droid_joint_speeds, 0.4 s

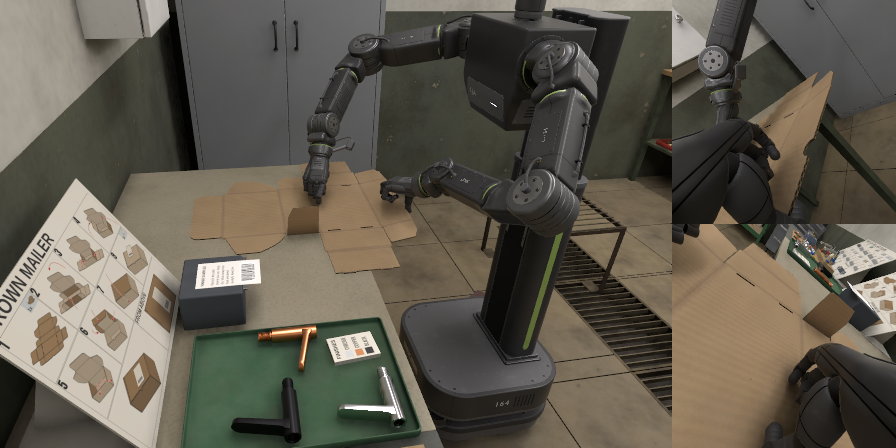R joints 79 30 -113 84 101 -26 -28, 521 -48 801, 0 0 -100, 33 95 0, 28, tips 13 12 90, 13 68 91, 5 37 62, -9 34 55, -18 32 50. L joints 39 50 -92 128 -9 -38 60, 344 25 809, 22 -27 -94, -60 72 -34, 30, tips 14 -10 91, 13 -68 91, 5 -37 62, -8 -34 56, -17 -33 50. Torso joints 724. Base. Camera 704 1084 1398, -17 -85 -51, -98 18 2

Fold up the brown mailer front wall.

[0.00, 0.00, 0.00, 0.00, 0.00, 0.00, 0.00, 0.55, 0.001, -0.001, 0.003, 0.000, 0.000, 0.000, 0.000, 0.000, 0.000, 0.000, 0.000, 0.000, 0.000, 0.000, 0.000, 0.64, -0.14, -0.08, 0.01, 1.01, -0.33, -0.32, 0.66, -0.004, -0.002, 0.000, 0.000, 0.000, 0.000, 0.000, 0.000, 0.000, 0.000, 0.000, 0.000, 0.000, 0.000, 0.000, 0.000, 0.000, 0.000, 0.000]
